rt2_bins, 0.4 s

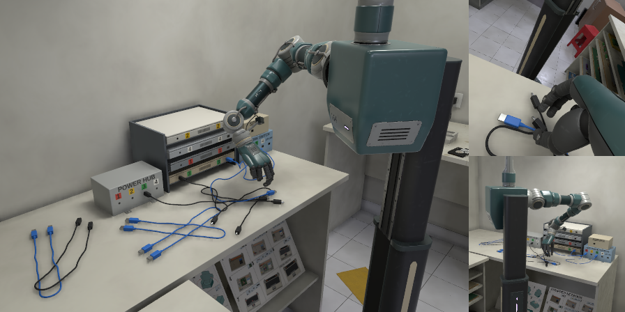R 210 -355 73, -14 -9 -99, -52 86 0, 24, tips 15 27 125, 24 66 126, 6 67 125, -10 40 66, -22 39 60. Base. Camera 425 785 639, -9 -92 -38, -99 11 -1

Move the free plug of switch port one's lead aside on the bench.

0 109 115 104 127 131 148 190 128 128 128 128 128 128 128 128 128 128 128 128 128 128 128 128 128 128
